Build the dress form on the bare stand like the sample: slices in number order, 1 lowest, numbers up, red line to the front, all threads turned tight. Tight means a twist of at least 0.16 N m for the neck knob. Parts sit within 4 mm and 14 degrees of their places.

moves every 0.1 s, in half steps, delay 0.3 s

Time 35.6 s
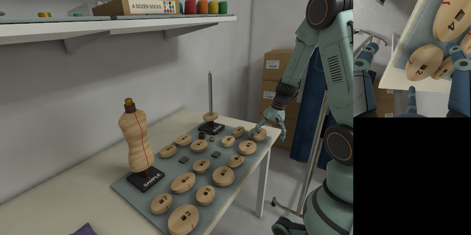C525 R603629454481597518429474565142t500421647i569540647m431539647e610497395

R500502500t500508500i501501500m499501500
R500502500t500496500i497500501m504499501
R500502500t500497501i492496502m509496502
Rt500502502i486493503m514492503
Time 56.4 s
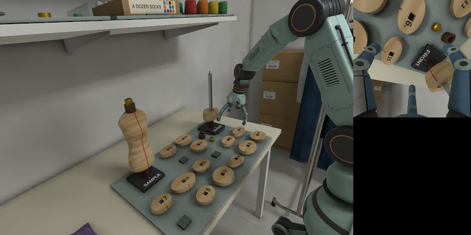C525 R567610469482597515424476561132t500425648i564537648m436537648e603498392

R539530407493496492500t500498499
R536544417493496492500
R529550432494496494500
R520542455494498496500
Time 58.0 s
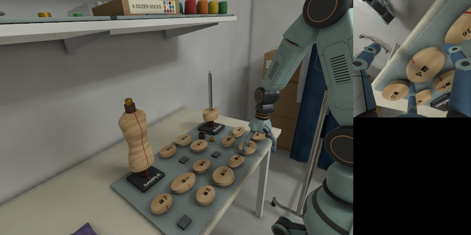C525 R583633434491599506416490553135t500424647i565537647m435538647e603496389

Rt500507500i501501500m501500500
R500502500t500502500i499500500m501501500
Rt500494501i493497501m506498501
R500502500t500497501i488494501m511494501
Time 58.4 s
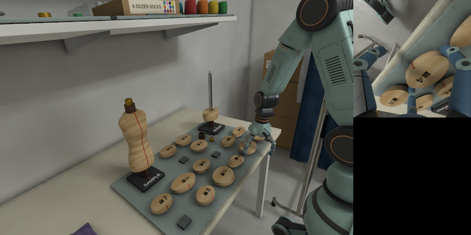C525 R583635434491599506415490552117t500437647i560533646m440533647e602497391

R500500500t500502501i485492502m514492502
R500498500
R500496500
R500494500
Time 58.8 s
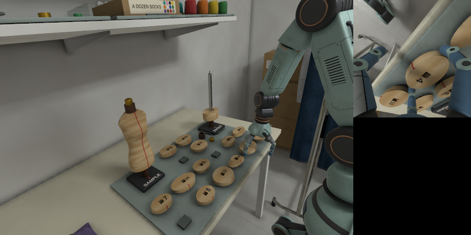C525 R583636434491599506415490552118t500435648i559532646m440532647e602497391

R500488500
R500482500
R500478500
R500476500
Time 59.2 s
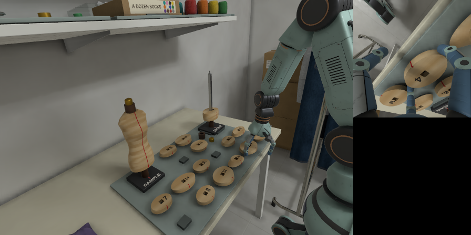C525 R583634434491599506415490552112t500439648i558528647m441529647e603497389

R500486500
R500496500
hold
hold
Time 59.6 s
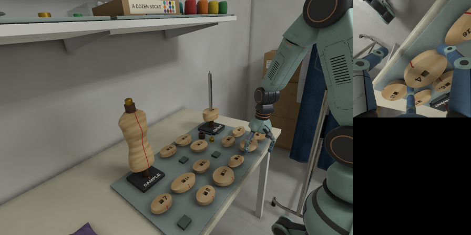C525 R583630434491599506415490552112t500439648i558528647m441529647e605495386

hold
R499476503
R496450508501500502500
R487428522501500504500
R476416540502500506500
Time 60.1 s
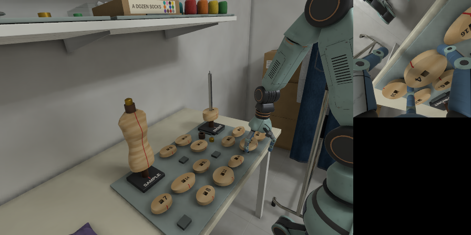C525 R583629434491599505415490552112t500439648i558528647m441529647e605494384

R469412551503502508500i487498501
R467414556505502507500
R467414556505500509500
R468412558505500509500
